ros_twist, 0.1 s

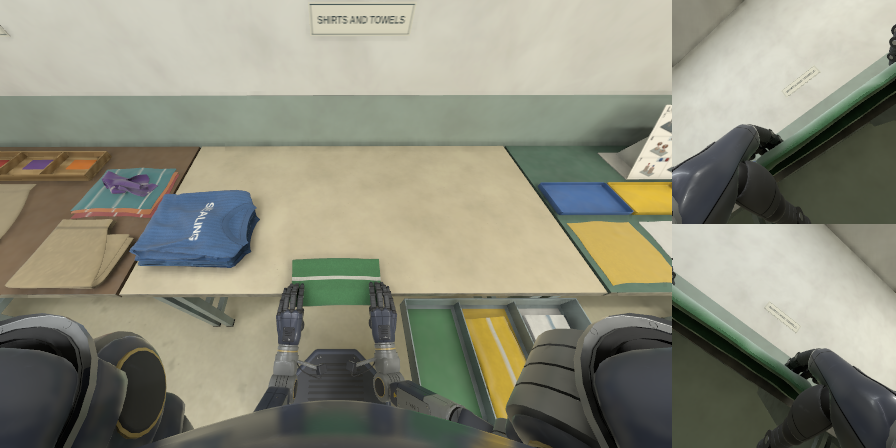R 335 -120 776, 88 4 -47, 47 2 88, 92, tips 15 -7 125, 21 100 125, 4 100 125, -13 102 121, -27 100 105. L 329 115 775, 88 -5 -47, -47 2 -88, 93, tips 15 8 124, 21 -100 125, 4 -100 125, -13 -102 121, -28 -100 105. Base. Head 0 54. Camera 103 0 1520, 58 0 -81, 0 -100 0

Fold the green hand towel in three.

right_twist: {linear: {x: 0.032, y: 0.002, z: 0.044}, angular: {x: 0.00, y: -0.08, z: 0.00}}
right_gripper: {position: 0.093}
right_thumb: {thumb_x: 0.000, thumb_y: 0.000, thumb_z: 0.000}
right_index: {index_x: 0.000, index_y: 0.000, index_z: 0.000}
right_middle: {middle_x: 0.000, middle_y: 0.000, middle_z: 0.000}
right_ring: {ring_x: 0.000, ring_y: 0.000, ring_z: 0.000}
right_little: {little_x: 0.000, little_y: 0.000, little_z: 0.000}
left_twist: {linear: {x: 0.029, y: -0.003, z: 0.043}, angular: {x: 0.00, y: -0.09, z: 0.04}}
left_gripper: {position: 0.092}
left_thumb: {thumb_x: 0.000, thumb_y: 0.000, thumb_z: 0.000}
left_index: {index_x: 0.000, index_y: 0.000, index_z: 0.000}
left_middle: {middle_x: 0.000, middle_y: 0.000, middle_z: 0.000}
left_ring: {ring_x: 0.000, ring_y: 0.000, ring_z: 0.000}
left_little: {little_x: 0.000, little_y: 0.000, little_z: 0.000}
cmd_vel: {linear: {x: 0.000, y: 0.000}, angular: {z: 0.00}}
head: {pan: 0.00, tilt: 0.00}
